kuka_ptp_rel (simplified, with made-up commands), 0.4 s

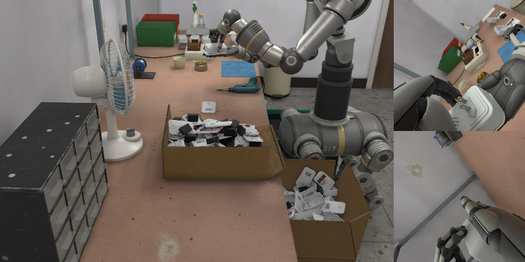R joints 10 -7 -15 98 -20 13 -171, 602 -32 983, 52 20 83, 81 18 -55, 25, tips 47 87 62, 23 120 81, 3 129 86, -15 122 82, -33 101 74. L joints 50 15 -30 99 56 -77 -37, 609 -5 962, 23 -14 -96, -23 95 -19, 50, tips 13 -6 104, 20 -69 105, 6 -69 106, -9 -36 47, -18 -35 42. Torso joints 236. Camera 791 1845 1533, -4 -88 -48, -100 5 -1

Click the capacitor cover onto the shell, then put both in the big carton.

R: GRIP(24.7)
L: PTP_REL {A1 -0.36, A2 0.04, A3 -0.07, A4 -0.23, A5 0.10, A6 0.64, A7 -0.82}
L: GRIP(35.1)
